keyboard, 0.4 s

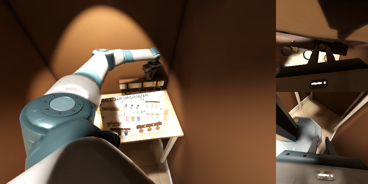R 218 949 -123, -24 81 54, 85 -10 52, 30. L 95 640 782, -3 96 28, 90 -9 43, 26. Base. Head 48 46. Camera 1651, 0 72 69, 100 0 0

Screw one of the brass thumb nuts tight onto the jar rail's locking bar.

L> e6 j2 z14
